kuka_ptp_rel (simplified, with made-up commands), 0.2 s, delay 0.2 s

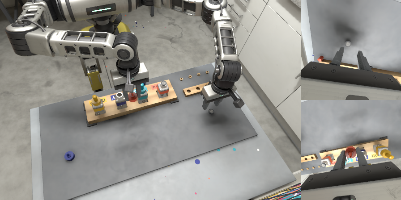R joints 109 7 -96 75 -77 89 67, 485 22 166, 12 0 -99, 1 -100 0, 32. L joints 99 41 -103 64 -81 87 22, 558 318 72, -1 0 -100, 2 -100 0, 42. Torso joints 367. Base. Camera 869 -47 763, -50 18 -85, 31 95 2

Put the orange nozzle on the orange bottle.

R: PTP_REL {A1 0.44, A2 -7.55, A3 0.83, A4 -5.20, A5 0.62, A6 0.50, A7 2.50}
R: GRIP(22.2)
L: PTP_REL {A1 -0.05, A2 -0.03, A3 -0.01, A4 -0.20, A5 0.01, A6 -0.03, A7 -0.16}
